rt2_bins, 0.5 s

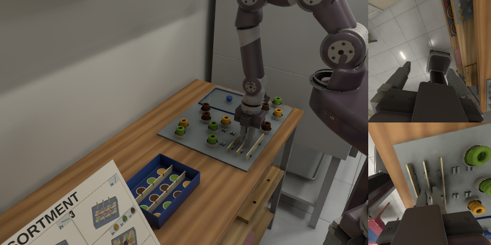R 186 -376 44, 0 0 -100, 53 -85 0, 16. L 426 231 267, 0 0 -100, 0 -100 0, 94. Base. Camera 763 351 727, -34 -75 -56, -91 41 0

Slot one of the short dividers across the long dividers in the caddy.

0 128 128 121 127 128 128 254 128 128 128 128 128 128 0 128 128 128
